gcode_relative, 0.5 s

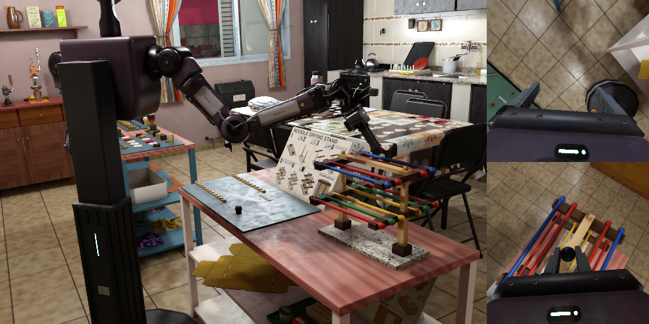R 181 -861 351, -9 -54 -84, -100 3 9, 27. L 386 461 181, 13 9 -99, 0 -100 -9, 110. Base. Camera -1305 -993 725, 89 35 -27, 35 -93 -5

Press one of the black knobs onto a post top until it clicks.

T1 G91 G1 X-40.0 Y-59.9 Z-2.5 A2.0 B-2.4 C0.2 S0.2
